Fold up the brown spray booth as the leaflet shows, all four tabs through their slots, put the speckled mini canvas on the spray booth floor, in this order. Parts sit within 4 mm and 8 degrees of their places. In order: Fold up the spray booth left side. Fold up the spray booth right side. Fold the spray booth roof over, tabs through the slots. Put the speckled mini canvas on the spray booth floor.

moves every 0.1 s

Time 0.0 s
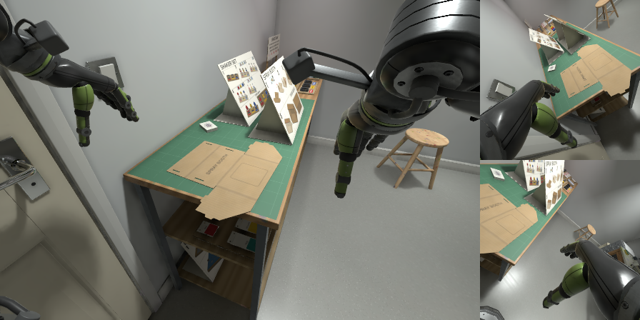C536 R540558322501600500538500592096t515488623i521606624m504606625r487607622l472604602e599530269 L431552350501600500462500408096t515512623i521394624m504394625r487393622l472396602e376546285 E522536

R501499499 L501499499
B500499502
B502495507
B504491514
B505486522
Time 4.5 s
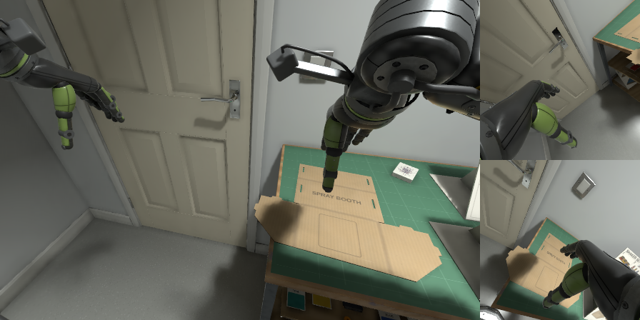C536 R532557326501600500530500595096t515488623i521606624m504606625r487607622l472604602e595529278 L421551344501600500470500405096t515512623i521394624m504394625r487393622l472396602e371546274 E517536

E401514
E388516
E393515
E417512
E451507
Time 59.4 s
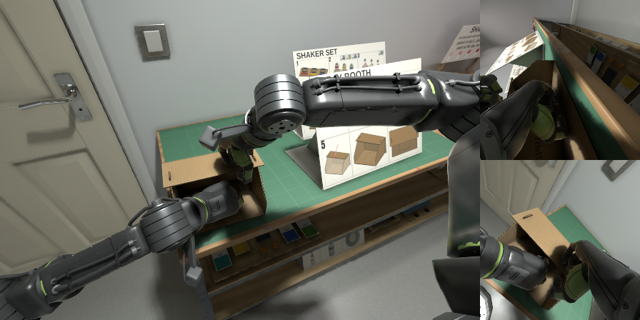C541 R494587337503600496445505583018t517523607i518569607m506544574r490540566l478539560e584538320 L483614338479570568405503468015t515475605i518433605m506456570r490460562l478461556e403603276 E484541

R505483517499500497500t499496499i497512504e497489498 L504488496t501506502i499492502m500500504r500500502
R503477529503498495500t500497500 L507479489499500501500t500506502i499493501r500500502l500500502
R503479538506496493500i501499497 L509470479498500500500t500505500i499495500r500500502
R504488544508495492500i501495496 L512464471496500500500
R505495548509495492500i501495497 L510457474493499499500
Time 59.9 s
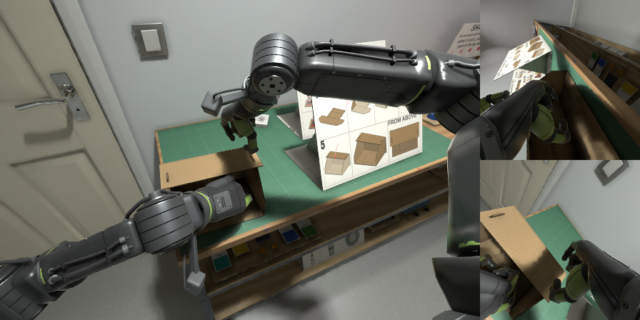C541 R497578353513599502442506581026t517519607i516577609m506544574r490540566l478539560e581534319 L487602328479573565405501468027t516482606i516424607m506456574r490460566l479461559e408597281 E484541

R505497550509494491500e487499505 L504450485491497498500e513462527
R506498551510494491500i500499499e487499505 L495447493490495496500e498446524
R506498550510494492500e487502506 L486450495490493494500e489447514
R507502549510495492500e486505507 L476459493490491492500e484467502
R507505548510495492500e486507507 L466475492491489490500
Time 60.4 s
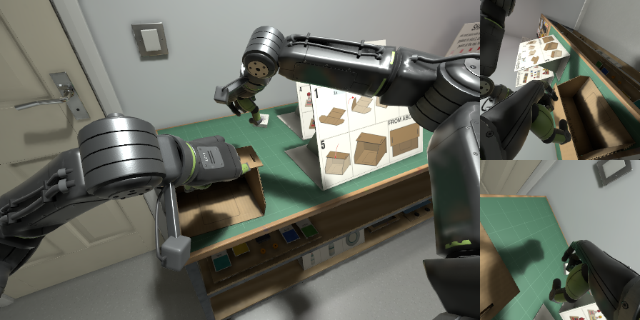C541 R501578381528594520434504575025t517519607i516574608m506544574r490540566l478539560e573535322 L483576322481585549409503458027t516483606i516424607m506456574r490460566l479461559e406575289 E484541

R508510548509494492500e486511508 L459487492492488488500
R510514547509494492500e486512508 L457493492492487488500
R511519545509495493500e487513507 L458496491492487489500
R512522544509495493500 L458496491492487489500
R512523543509495493500 L459496492493487489500
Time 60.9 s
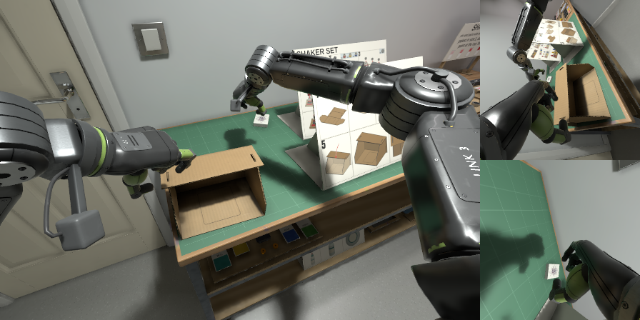C541 R507586408538585537427503569025t517519607i516574608m506544574r490540566l478539560e566541326 L461572317491594532424514437027t516483606i516424607m506456574r490460566l479461559e391579277 E484541

R512525543509495493500 L462497492494488490500
R512525542508495494500 L472497494495492493500
R513525540508496494500 L487498497498496497500
R511521535507496495500
R508516527506496496500 L502499499500500500500
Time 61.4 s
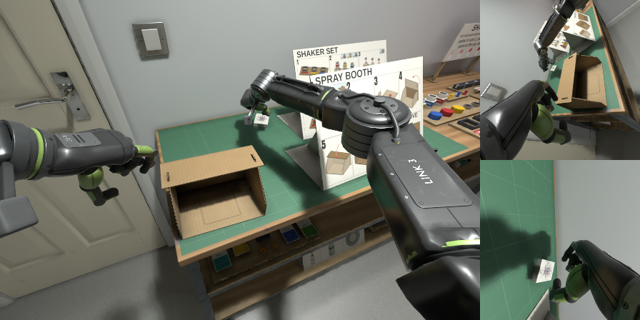C541 R514599431545574551422504563025t517519607i516574608m506544574r490540566l478539560e554554330 L449572315498597525434518427027t516483606i516424607m506456574r490460566l479461559e383581268 E484541

R505510516504498497500
R502504506
R500499500
hold
hold
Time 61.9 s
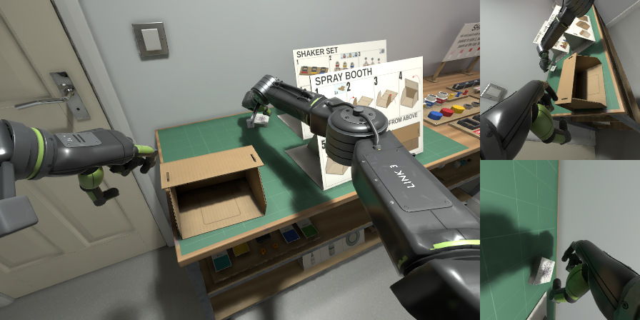C541 R515602436546571554421504562025t517519607i516574608m506544574r490540566l478539560e549557330 L449572315499597525434518427027t516483606i516424607m506456574r490460566l479461559e383581268 E484541

hold
hold
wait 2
R500499497
hold
hold
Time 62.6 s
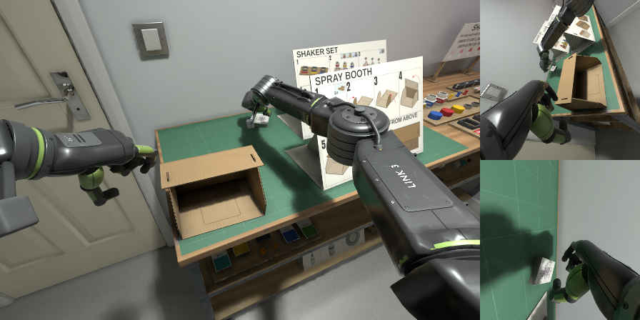C541 R515602436546571554421504562025t517519607i516574608m506544574r490540566l478539560e549557330 L449572315499597525434518427027t516483606i516424607m506456574r490460566l479461559e383581268 E484541

hold
Rt500500501i500501502
Rt501496508i499507510
Rt502486515i498519516
Rt498475515i499524513
Rt498475507i500517505
Rt498485500i501508500
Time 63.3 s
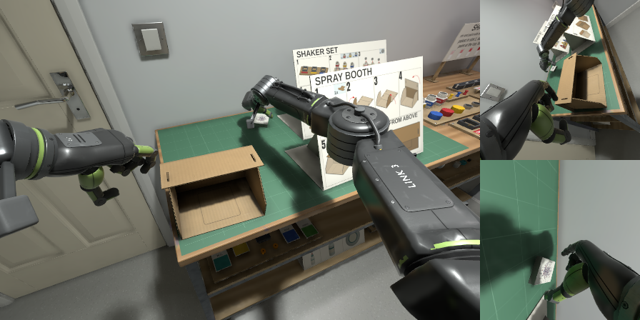C541 R515602436546571554421504562063t516495625i514601625m506544574r490540566l478539560e549557330 L449572315499597525434518427027t516483606i516424607m506456574r490460566l479461559e383581268 E484541

Rt499493499i501505499
hold
hold
hold
R503502500t500502501i500498500 L493511503501504500500
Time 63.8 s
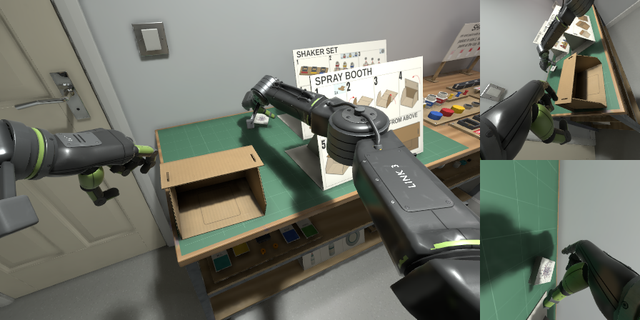C541 R515602436546571554421504562072t515488623i515605624m506544574r490540566l478539560e549557330 L449572315499597525434518427027t516483606i516424607m506456574r490460566l479461559e383581268 E484541

R505506501t500504501i500496501 L485524506502509499500
R504508501t500508502i500496501m500500499 L479534509503512498500
R502506500t500504501m499500500 L478539511504513498500
R502506499t500504501i499500500m500500499 L481543511504511499500
R503507499t500502500i499502499m500500501 L487545512503509499500e503526473
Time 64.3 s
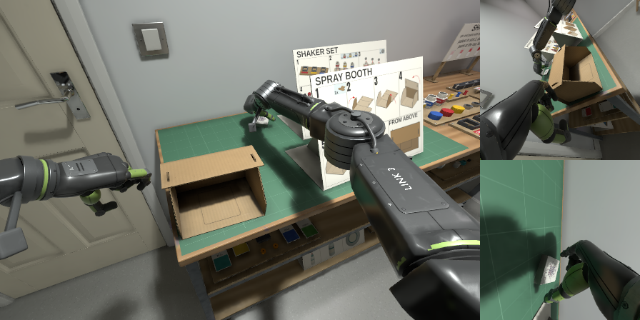C541 R517606437546571554421504562060t515495625i515596627m506544574r490540566l478539560e549560330 L440590321506595529422523442027t516483606i516424607m506456574r490460566l479461559e379596250 E484541

R503507499500501500500i500501499 L496544513502506500500e508524483
R501507499t500502499i500501499 L504541512e511520491
R500506499t500502500 L511529509
R501506499t500502500i500504498 L515516506
R501503498i500504498 L511506503
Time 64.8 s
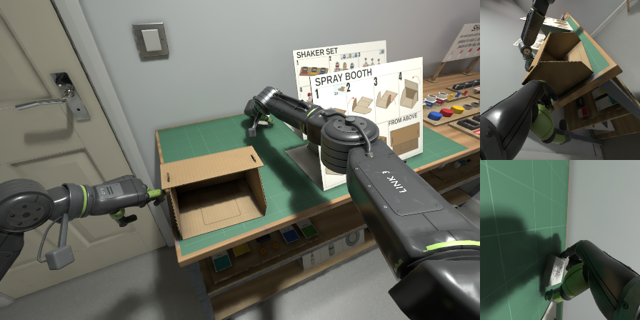C541 R518611437546571553422504562055t515498625i515593627m506544575r490540566l478539560e548562330 L442609327508595530419524447027t516483606i516424607m506456574r490460566l479461559e384606246 E484541

Rt500502500i500506498m500500499
Rt500506501i500502500m500500498r500500498l501500499
Rt500507501i500499500m500500497r500500497l501500497
Rt500509501i500496501m500500497r500500497
Rt500507500i501494501m500500497r500500497l501500497
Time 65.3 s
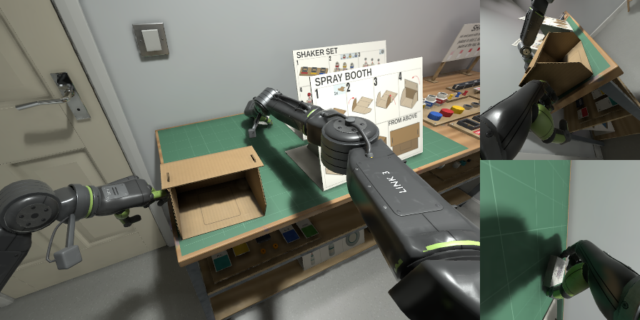C541 R517611437546571554422504562047t515506626i514593627m506544572r490540563l479539557e548562330 L443610327508595531419524447027t516483606i516424607m506456574r490460566l479461559e384606246 E484541

Rt500506500m500500497r500500497
Ri501495501m500500497r500500497l500500498
Rt500504499i501495500m500500497r500500497l500500498
R501499499m500500497l500500498 L501499500
R501494498t500503499i501495499m500500497r500501497l500501498 L505499501
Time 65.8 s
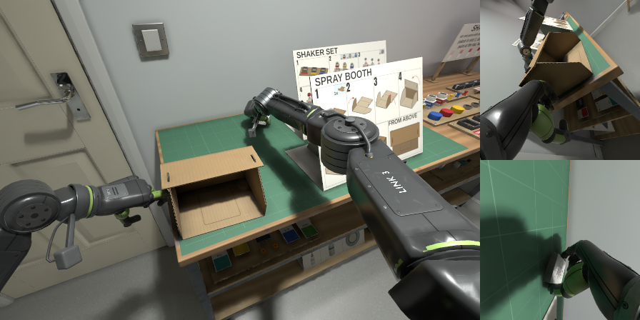C541 R517611437546571554422503562037t515513625i515588628m506544567r490540559l479539554e548562330 L443610327508595531419524447027t516483606i516424607m506456574r490460566l479461559e384606246 E484541

R499487498t500505499i500493499m500500497l500501498 L510499502
R496477497t500506499i500494499 L511499503
R492472496t500508499i500493499m500501498r499501499l500501499 L509499502
R494479496t501509499i501492499
R498492497t501510499i501491499r500502499l500501499 L502499499
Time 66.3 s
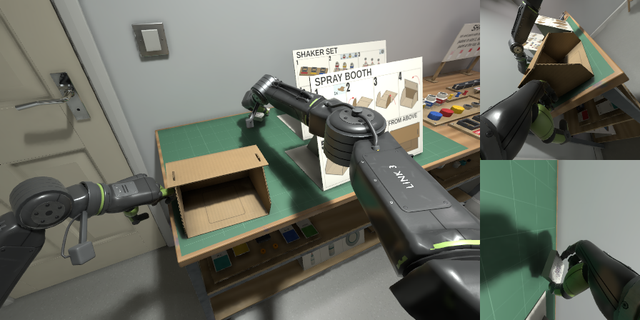C541 R515601436546571553422504562033t515516624i515584626m506545563r490541556l478541551e548557330 L447610329508595531419524447027t516483606i516424607m506456574r490460566l479461559e387607249 E484541

Rt501511499i501490499
Rt500511499i500489499
hold
hold
hold
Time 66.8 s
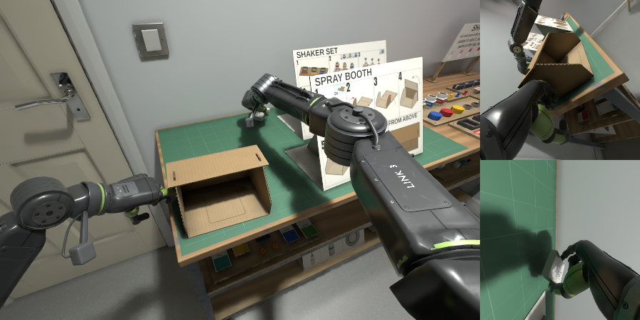C541 R515601436546571553422504562033t516516624i515584626m506545563r490543556l478541551e548557330 L447610329508595531419524447027t516483606i516424607m506456574r490460566l479461559e387607250 E484541

hold
hold
R496487491e508488498 L491495495
R492474482e516476498 L480490490
R489462475 L475484485
R487459471500499500500 L475481483
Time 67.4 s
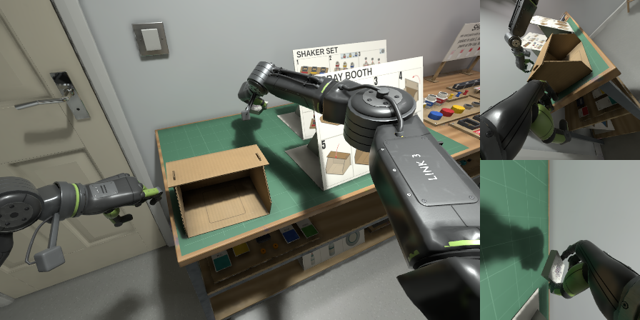C541 R511589428546571554422504562033t516516624i515583626m506545563r490543556l478541551e555548329 L439605324508595531419524447027t516483606i516424607m506456574r490460566l479461559e382604245 E484541

R487462466499497501500 L478482484
R488467462498495501500 L483485488
R489474457497492501500 L492491493
R489480452496489501500e528484489
R491487450496488501500e528488489
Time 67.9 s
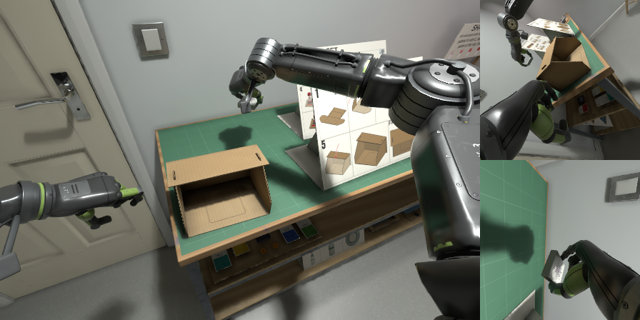C541 R504575405537573557413504550033t516516624i515583626m506545563r490543556l478541551e569537324 L433600320508595531419524447027t516483606i516424607m506456574r490460566l479461559e377599240 E484541

R492491448495486501500e528493489 L500499500
R492493448495485502500e526496489
R492494448495485502500e524498489
R492495448495485501500e521499490
R492495448495485501500t499512498i501489499e519499490
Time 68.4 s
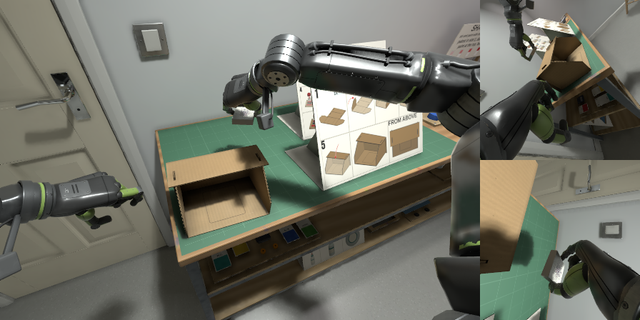C541 R499573377519578559403505524033t515516624i515583626m506545563r490543556l478541551e583535318 L433600320508595531419524447027t516483606i516424607m506456574r490460566l479461559e377600240 E484541

R492496448495486502500e517499490
R492497448495486501500
R492497448495485501500
R492498448495485502500
R492499448495486502500
